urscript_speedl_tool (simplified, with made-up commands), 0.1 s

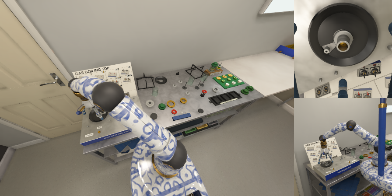R -366 605 381, 1 100 0, -69 0 73, 142, tips 0 -83 147, 71 41 147, -71 41 147. Base. Camera 1595, 0 77 64, 100 0 0

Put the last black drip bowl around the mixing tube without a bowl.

speedl(in_tool([-0.071, 0.017, -0.039, -0.06, -0.06, 0.09]), a=5)
rq_move(5)
set_thumb([0.000, 0.020, 0.000])
set_index([-0.020, -0.010, 0.000])
set_middle([0.020, -0.010, 0.000])
set_base([0.000, 0.000, 0.00])
